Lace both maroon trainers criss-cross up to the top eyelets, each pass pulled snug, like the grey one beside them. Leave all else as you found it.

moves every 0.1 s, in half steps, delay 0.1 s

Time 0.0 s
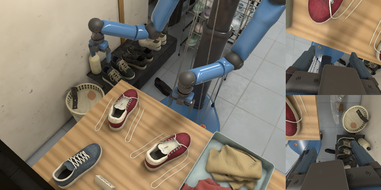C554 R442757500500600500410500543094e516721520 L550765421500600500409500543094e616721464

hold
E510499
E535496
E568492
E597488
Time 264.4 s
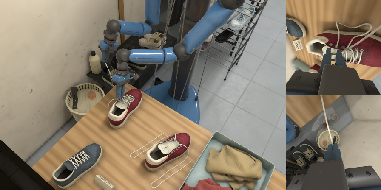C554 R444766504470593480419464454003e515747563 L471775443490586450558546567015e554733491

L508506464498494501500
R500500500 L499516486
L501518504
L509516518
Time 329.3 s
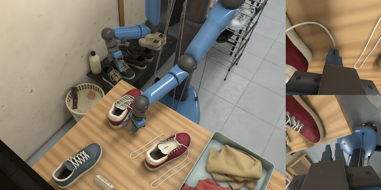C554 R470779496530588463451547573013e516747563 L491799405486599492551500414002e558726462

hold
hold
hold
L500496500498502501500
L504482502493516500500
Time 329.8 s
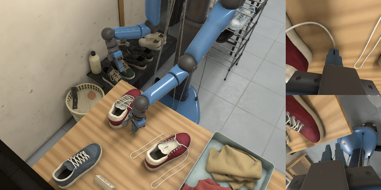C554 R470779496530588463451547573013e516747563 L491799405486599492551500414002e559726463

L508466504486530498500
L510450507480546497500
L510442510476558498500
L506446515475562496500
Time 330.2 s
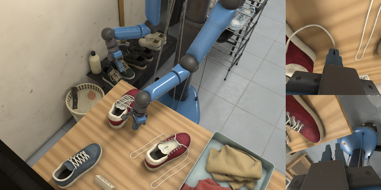C554 R470779496530588463451547573013e516747563 L493792406484598486532491406002e563731467

L502452519474564495500
L496460525472564496500
L492466529473564498500
L491468532472562496500
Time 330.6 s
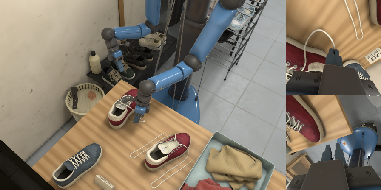C554 R470779496530588463451547573013e516747563 L493780411476593474478469408002e570738476

L489470536472556496500
L493482540480536500500
L497496542489512506500
L499508538497492510500
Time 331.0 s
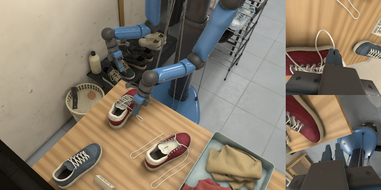C554 R470779496530588463451547573013e516747563 L491775420467589468450454427002e576741483

L500514530503484510500
L499510516503488508500
L501504504
hold
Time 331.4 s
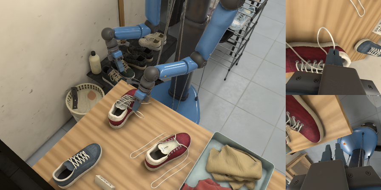C554 R470779496530588463451547573013e516747563 L491777425464587466458452423002e579743486

hold
hold
hold
hold
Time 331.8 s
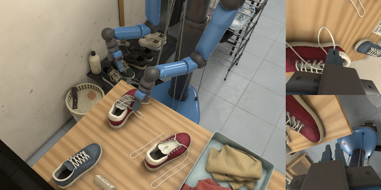C554 R470779496530588463451547573013e516747563 L491777425464587466459452423002e579743486

hold
hold
hold
hold
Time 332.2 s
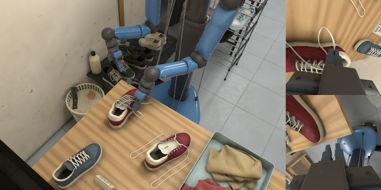C554 R470779496530588463451547573013e516747563 L491777425464587466459452423002e579743486

hold
hold
L497500500498512494500
L494500499494524489500
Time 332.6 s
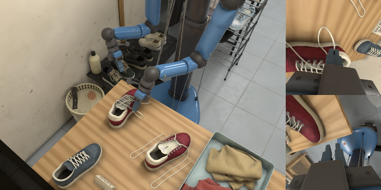C554 R470779496530588463451547573013e516747563 L491777425464587466457452423002e578742486

L493502498493528488500
L494502499493526488500
L497502502496516491500
L498502504
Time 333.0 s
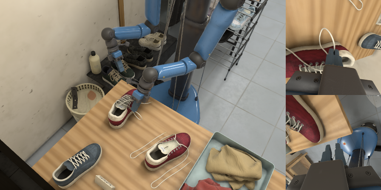C554 R470779496530588463451547573013e516747563 L490777424465588468441453434002e576742485

hold
hold
L500500500
hold
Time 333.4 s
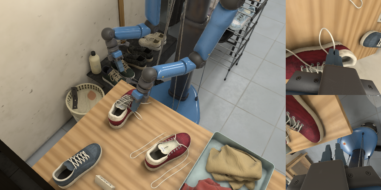C554 R470779496530588463451547573013e516747563 L490778425466589468438454436002e576742485

hold
hold
hold
hold
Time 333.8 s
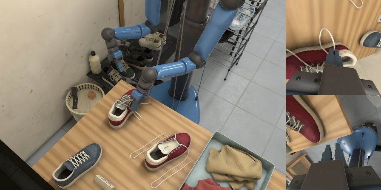C554 R470779496530588463451547573013e516747563 L490778425466589468438454436002e576742485

hold
L498500501
L496500505
L495502506
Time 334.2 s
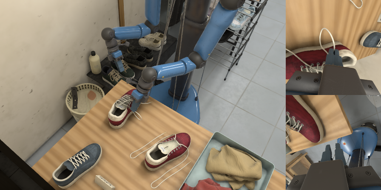C554 R470779496530588463451547573013e516747563 L490778425466589468438454436002e576742485

L495502504
L495502504
L494502505
L494504505
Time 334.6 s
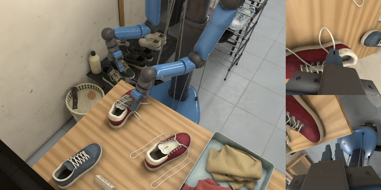C554 R470779496530588463451547573013e516747563 L488779426466589468439454436002e575741485

L496504505501500502500
L498506504507502512500
L498508504512504523500
L500504500510504517500
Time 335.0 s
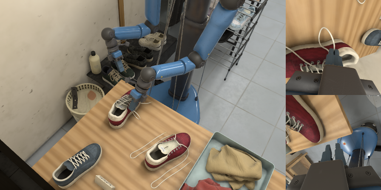C554 R470779496530588463451547573013e516747563 L487780427463588471440453435002e576742485

hold
hold
L498500501
hold
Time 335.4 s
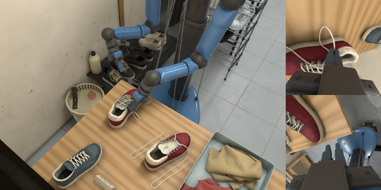C554 R470779496530588463451547573013e516747563 L487780427456586475442451434002e579743485

hold
hold
hold
hold
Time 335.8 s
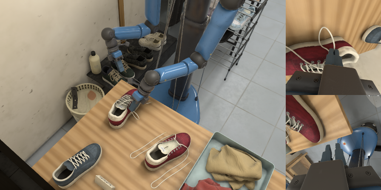C554 R470779496530588463451547573013e516747563 L487780427456586475442451434002e579743485

hold
R495490486512512506500 L498504501507502512500
R489476468524526515500 L497506502515504526500
R485464446527538530500 L497508502517506530500
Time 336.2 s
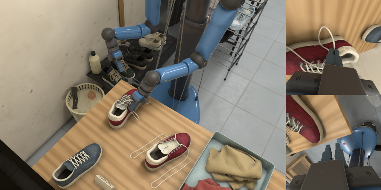C554 R469777494525591467455541579013e513747561 L487781427450584479445450433002e581743486

R484458429527538542500 L498508504517506530500
R496464418516502551500 L498506504517506530500
R509478416507458550500 L498504504517506530500
R517490427506432541500 L498502504517506530500
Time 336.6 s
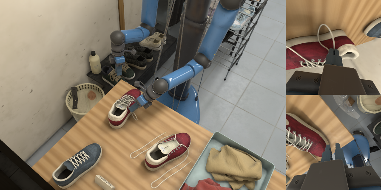C554 R467770481494598480459516590013e509747555 L486782428434574490452448429002e585744486

R520498440510424533500 L498502504519506528500
R520504447512422529500 L498502504519506528500
R521504449513420528500 L500500503517504530500
R523504450513420528500 L500500503517504530500
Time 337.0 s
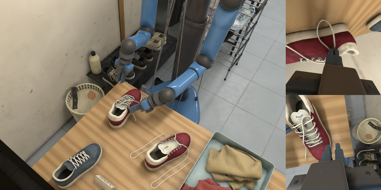C554 R472770465478595478413491548013e508746547 L486783429417556504462449423002e588744485

R521504449514422529500 L498502501517506530500
R521504452516422531500 L500500500517506530500
R521504452516422531500 L500498500516506528500
R521502449518422531500 L499498498510504517500
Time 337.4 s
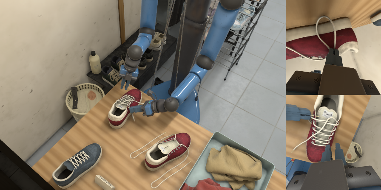C554 R477771454471592473406467489013e508745542 L486783429407535514470452418002e587744482

R521504452518424531500
R521504452518424534500
R522504453518426534500
R519502458517434530500
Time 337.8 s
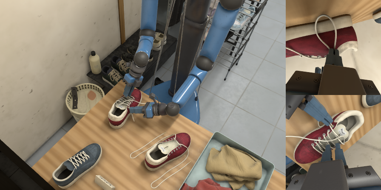C554 R481772444466589469433454442013e509744538 L485783429406530516471453417002e587743481

R515502466515446526500
R511500474510462520500
R508500484506476511500
R502500493504488505500
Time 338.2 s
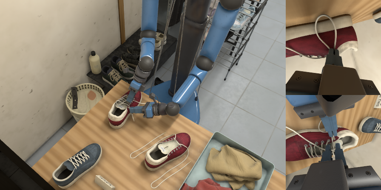C554 R484772436463585464473453416013e510743534 L485783429406530516471453417002e587743481

hold
hold
R501500502
hold
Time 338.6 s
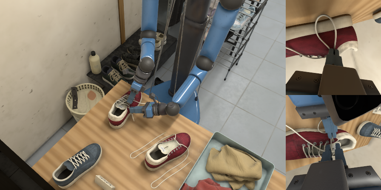C554 R485772435463585463478454414013e510743534 L485783429406530516471453417002e587743481

hold
hold
hold
hold
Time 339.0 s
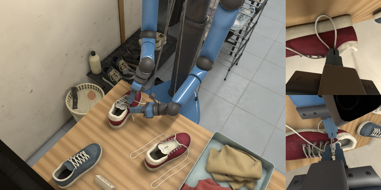C554 R485772435463585463478454414013e510743534 L485783429406530516471453417002e587743481

R486500495501502504500
R470502490503504510500
R461502484504506515500
R458504484504506515500
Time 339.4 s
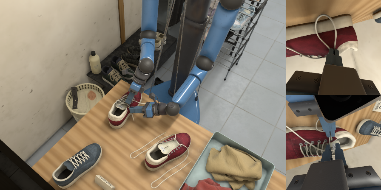C554 R482773434459584465479454414013e510743532 L485783429406530516471453417002e587743481

R472510486502504509500
R490516490
R503516500
R508514514
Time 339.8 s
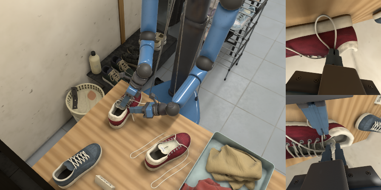C554 R476775431452582467479453414013e509742529 L485783429406530516471453417002e587743481

R509512518
R508508514
R504506509
R501506502
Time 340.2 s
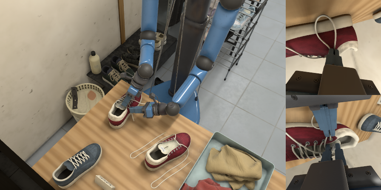C554 R477778434453582467479453414013e510743532 L485783429406530516471453417002e587743481

R499508496500500500503
R498508494500500500503
R498508494500500500503
R499506496500500500503
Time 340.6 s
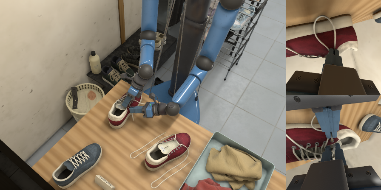C554 R477779434452582467479453414013e510743532 L485783429406530516471453417002e587743481

R500506497
L500500500
hold
R502504499500500500484
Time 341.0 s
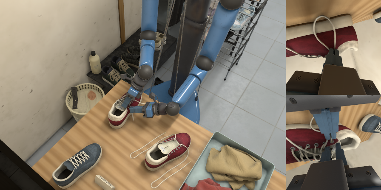C554 R477779433452582467479453414016e510742531 L486783429406530516471453417002e587743481

hold
hold
hold
hold
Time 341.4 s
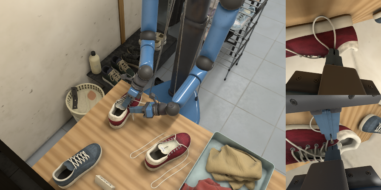C554 R477780433452582467479453414001e510742531 L485783429406530516471453417002e587743481

hold
hold
hold
R500500500500500500510
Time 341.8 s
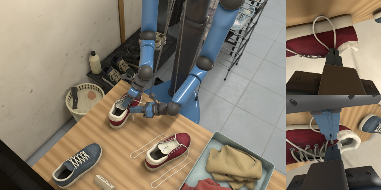C554 R477780433452581467479453414002e510742531 L485783429406530516471453417002e587743481

hold
hold
hold
hold
hold
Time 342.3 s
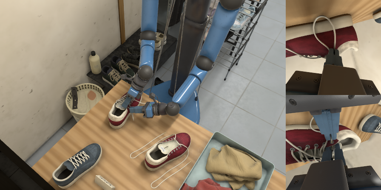C554 R477780433452581467479453414012e510742531 L486783429406530516471453417002e587743481

hold
L498500501
L497498502
L495498504
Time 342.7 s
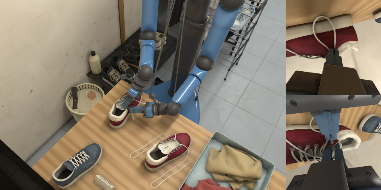C554 R477780433452581467479453414012e510742531 L485783429406530516471453417002e587743481

hold
L498500501
R500500500500500500488
hold
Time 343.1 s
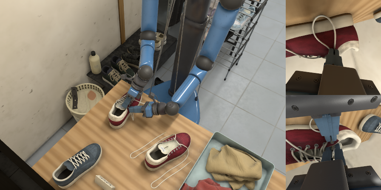C554 R477780433452581467479453414012e510742531 L485783429406530516471453417002e587743481

hold
hold
hold
hold
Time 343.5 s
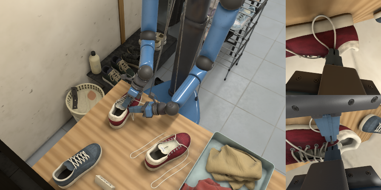C554 R477780433452582467479453414002e510742531 L485783429406530516471453417002e587743481

hold
hold
L500498500500500500511
hold
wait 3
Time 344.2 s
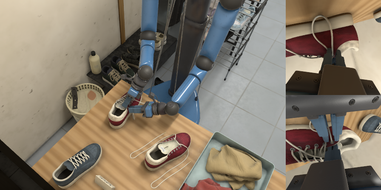C554 R477780433452582467479453414002e510742531 L485783429406530516471453417013e587743481

hold
L503500500
R496498501 L507498500
R491498504501504504500 L513496498
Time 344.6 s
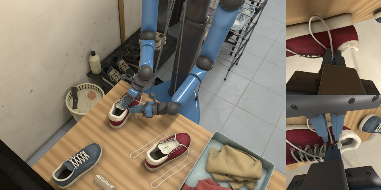C554 R477780433452582467479453414002e510742531 L485783429406530516471453417013e587744481

R489496508502512513500 L518494497
R492492509502514513500 L523492498
R496486511 L528490497
R492480516500506500500 L531490494
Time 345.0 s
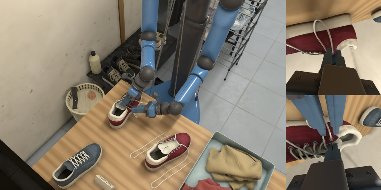C554 R475779434445578472476453415002e510742530 L489781429406530516471453417013e589744483

R488476524498516494500 L529490496
R480474530497518492500 L532484496497502492500
R471476532 L538474497488506477500
R462482533499502498500 L548462497480502460500
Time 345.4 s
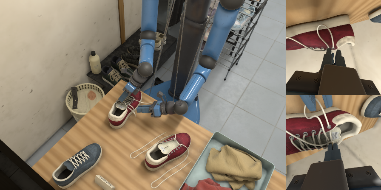C554 R471774440445580476467453418002e510742532 L497778427408535516468452418013e592745485

R455486534 L559454495474494449500
R449482536504502502500 L572450489465488446500
R442466536511506504500 L581454481454490452500
R431458545513508500500 L584462475448502461500
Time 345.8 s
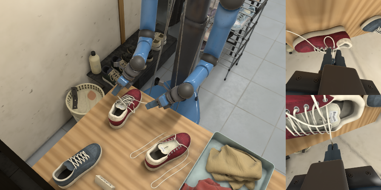C554 R459768449444580480466455418002e507744536 L513767425429571496452447430013e596746492

R418462557510508493500 L580472470448520467500
R409472569502508489500 L579480468450534467500
R409480571496506488500 L578482467452540466500
R418486564494502489500 L579482465455542464500
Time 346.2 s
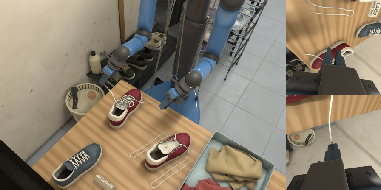C554 R443762461448584484459460418002e503744537 L529762419444580481430441460013e598747494

R437488550495502494500 L582482466458542461500
R455492537498502497500 L584482465463544460500
R465494526498500497500 L585482463466544458500
R475496516 L587482462469544456500
